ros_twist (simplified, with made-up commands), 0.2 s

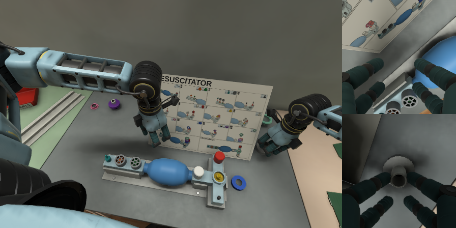R 534 -175 41, 0 1 -100, 63 -77 0, 18, tips 19 -17 131, 19 17 132, -19 14 131, -19 -16 131. L 361 200 131, 0 0 -100, -50 -86 0, 38, tips 18 27 131, 19 -27 131, -19 -27 131, -19 27 131. Base. Camera 123 32 586, 58 27 -77, 42 -91 0

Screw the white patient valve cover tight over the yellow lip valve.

right_twist: {linear: {x: 0.000, y: 0.000, z: 0.000}, angular: {x: 0.00, y: 0.00, z: 0.00}}
right_gripper: {position: 0.019}
right_thumb: {thumb_x: 0.000, thumb_y: -0.010, thumb_z: 0.000}
right_index: {index_x: 0.000, index_y: 0.010, index_z: -0.001}
right_middle: {middle_x: 0.000, middle_y: -0.015, middle_z: 0.000}
right_ring: {ring_x: 0.000, ring_y: 0.012, ring_z: 0.000}
left_twist: {linear: {x: 0.000, y: 0.000, z: 0.000}, angular: {x: 0.00, y: 0.00, z: 0.00}}
left_gripper: {position: 0.038}
left_thumb: {thumb_x: 0.000, thumb_y: 0.000, thumb_z: 0.000}
left_index: {index_x: 0.000, index_y: 0.000, index_z: 0.000}
left_middle: {middle_x: 0.000, middle_y: 0.000, middle_z: 0.000}
left_ring: {ring_x: 0.000, ring_y: 0.000, ring_z: 0.000}
cmd_vel: {linear: {x: 0.000, y: 0.000}, angular: {z: 0.00}}
